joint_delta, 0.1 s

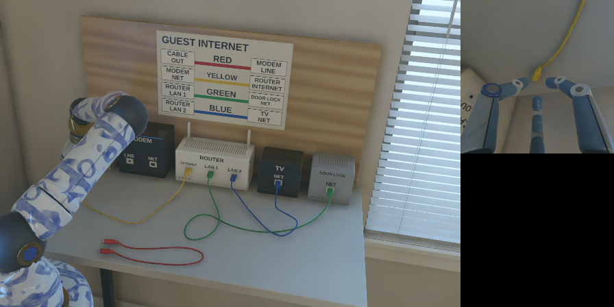R joints 31 60 66 93 -54 51 -86, 596 148 56, 14 26 -95, -68 72 10, 33, tips 0 -25 147, 21 12 147, -21 12 147. Torso joints 504. Base. Camera -616 -497 848, 87 12 -47, 16 -99 4

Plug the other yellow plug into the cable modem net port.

R501502500500500500496501t500499500i501500500m499500500 B500500500
